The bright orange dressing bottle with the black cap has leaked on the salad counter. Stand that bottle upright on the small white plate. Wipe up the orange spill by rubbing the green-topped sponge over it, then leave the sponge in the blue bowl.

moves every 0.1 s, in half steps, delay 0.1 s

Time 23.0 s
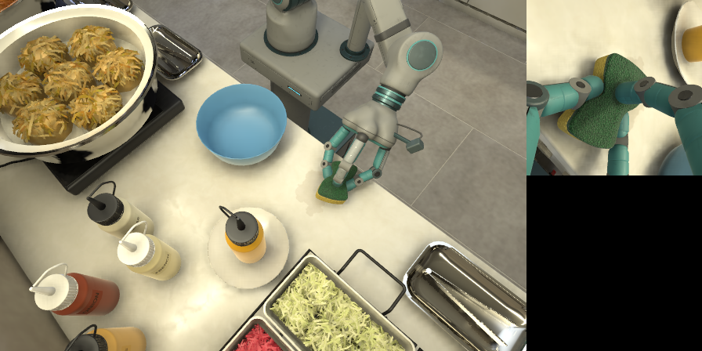C565 R535657321455564438411461525022t500477678i511506674m480519678e517567450

R500464500
R499432498503496497500
R497408500506496498500i499500500
R487400506509494498500
R470408518510492496500
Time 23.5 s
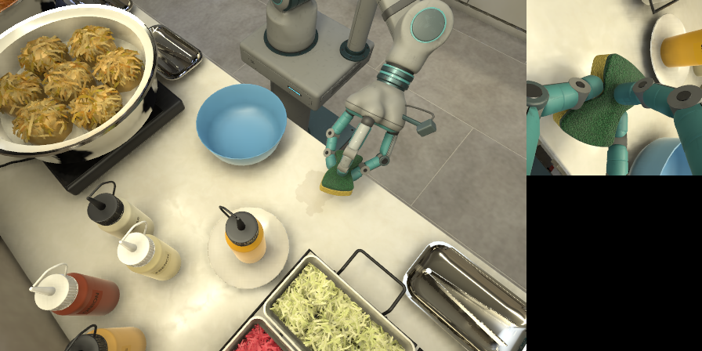C565 R533638322459568439409463519021t500476678i509505673m479517678e513562457

R445428531512490495500t500509497
R423452540515486493500
R413470546516486494500t500509496m508490495
R408476550516486494500t500510496i499499500m509490496
R408486550518486493500
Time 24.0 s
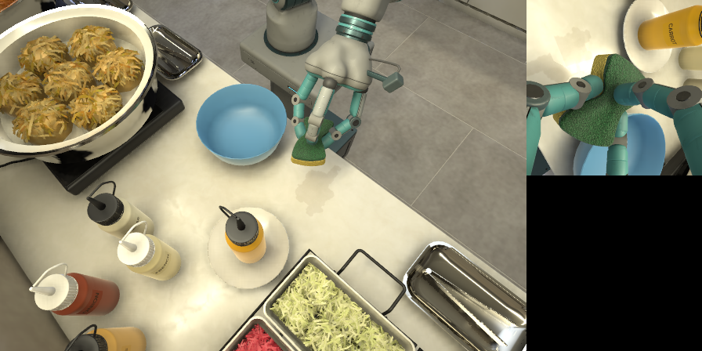C565 R513626333472578443406467502021t500476679i509505673m479517678e505560477

R408494550518486493500m509489495
R408504550519486494500m510489495
R408512550519486494500t500510495m510489494
R413522546516486494500i499500499
R420528542515488495500
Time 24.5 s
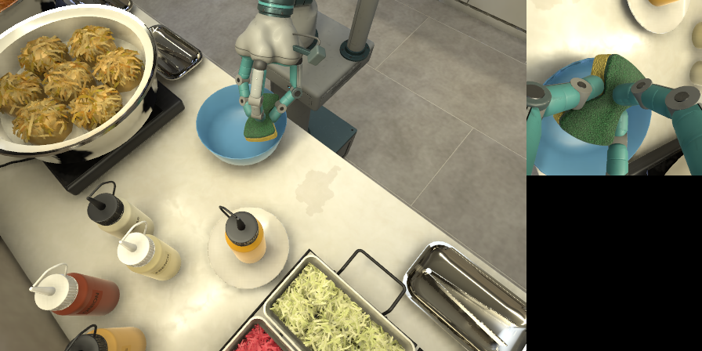C565 R489628347486587453404476483019t500477679i508505673m480517678e513559487

R444534530513492497500t500510496
R469536516508496501500
R487526506504498502500
Ri500500501
hold
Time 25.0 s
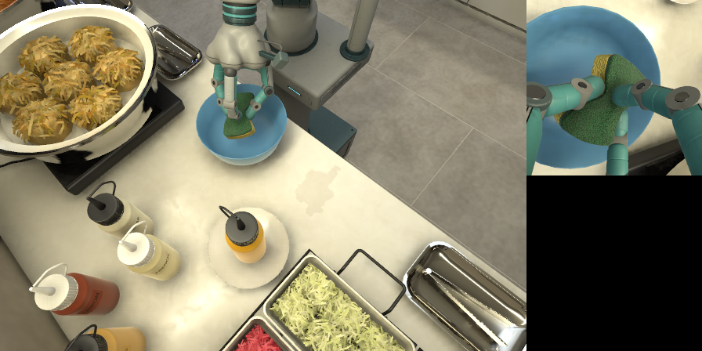C565 R480635352490590457405478477019t500478679i507505672m480517678e517558484

hold
R500512497i499499500e499508496
R499528496
R498546494m510489494
R498558491t500510495
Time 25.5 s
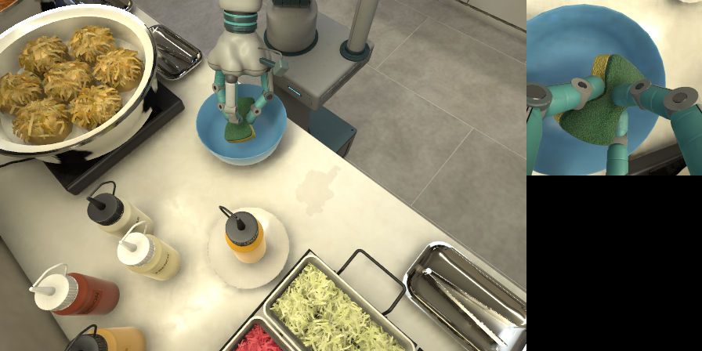C565 R480641351489590458405478477018t500478679i507504673m480517678e517559482

R498558494
R500550497
R499540498
R500528500
R500514500
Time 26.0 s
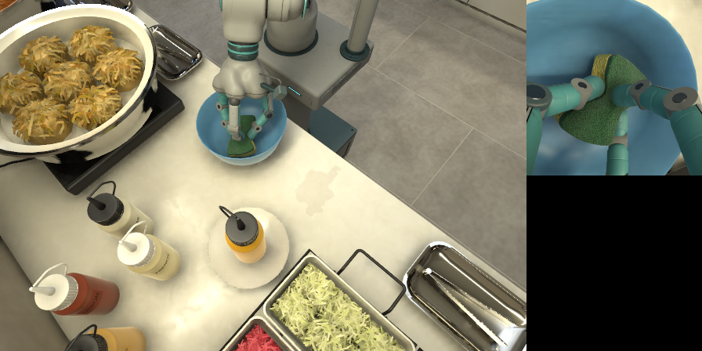C565 R480654350489590458405478478018t500478679i506504673m480517678e516559478

R500504500
hold
hold
Ri501500500m509489495
Rt500500498i510506503m501494498
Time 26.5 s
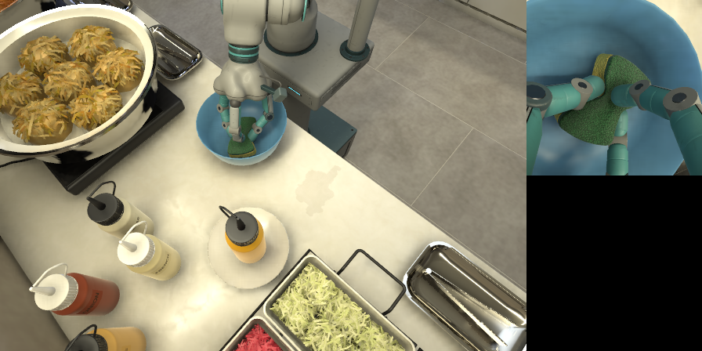C565 R480654350489590457405478478017t500478679i506504673m480517678e516560478

Rt500482500i528516506m485503500
Rt500476500i535520506m475509501
Rt500475499i531518503m476509500
R500500500t500480498i519511501m481508499
Rt500489499m491504499
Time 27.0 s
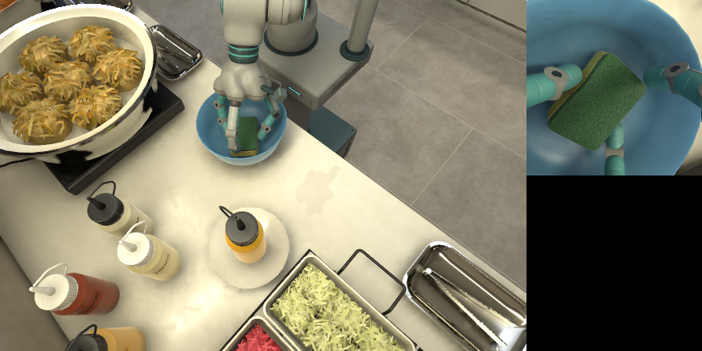C565 R480654350489590457405478478086t500446679i544525679m453527679e516560478

Rt500498500m499501500
R500496500t500503501m503499500
R500482500
R501462502
R500438503
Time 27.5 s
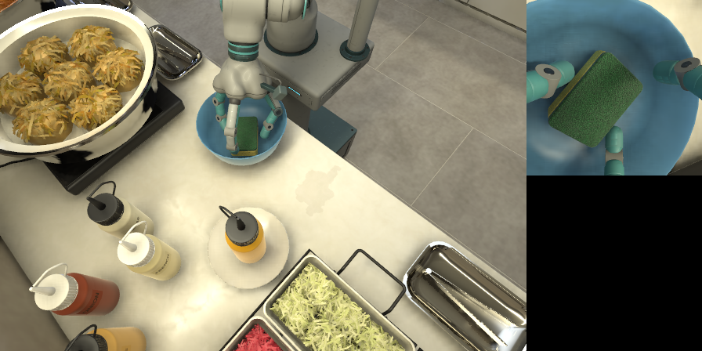C565 R480650350489590457405478478090t500445679i547527679m452528679e517559479

R501420504
R502412509493500501500
R503412513484500503500
R504420517477500507500
R506428522471500509500
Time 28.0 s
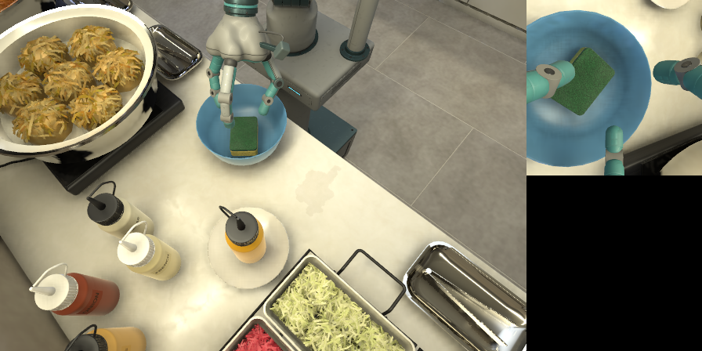C565 R481627352487584447406473480090t500445679i547527679m452528679e518562493

R506436522470500508500
R504440520470500508500
R505456515476500505500e496528559
R504470510484500503500e497510539
R501486504493500501500e497504518
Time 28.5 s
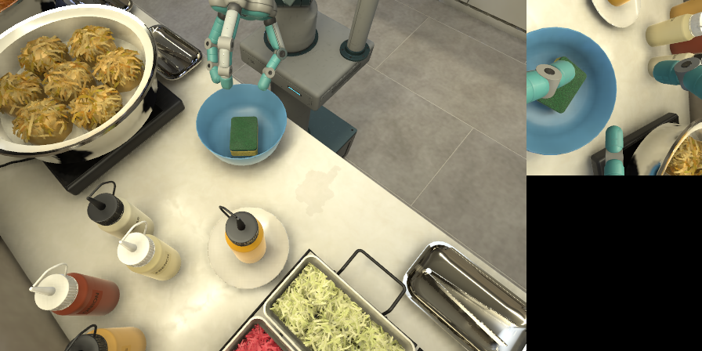C565 R482613356483569429408464488090t500445679i547527679m452528679e517572510

Re498502507
R500500500500500500500
hold
hold
hold
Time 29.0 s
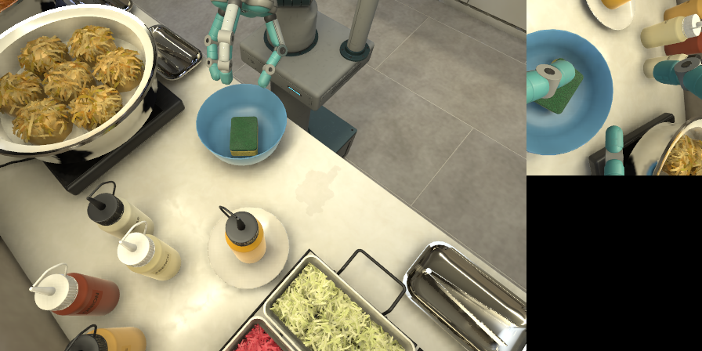C565 R482612357482567428408463489090t500445679i547527679m452528679e517572512

hold
hold
hold
hold
hold
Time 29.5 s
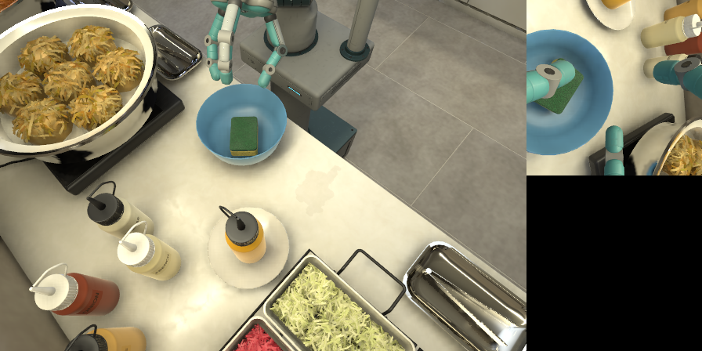C565 R482612357482567428408463489090t500445679i547527679m452528679e517572512

hold
hold
hold
hold
hold
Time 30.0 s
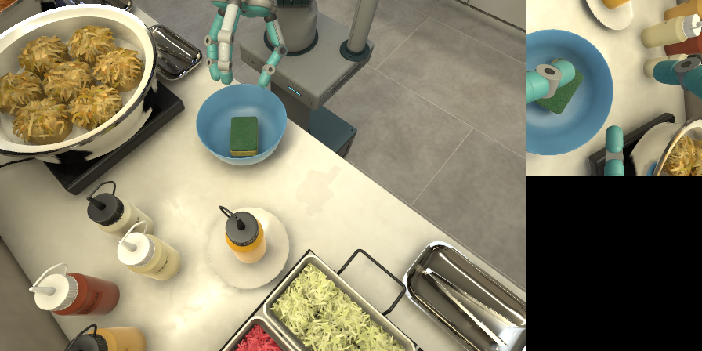C565 R482612357482567428408463489090t500445679i547527679m452528679e517572512

done
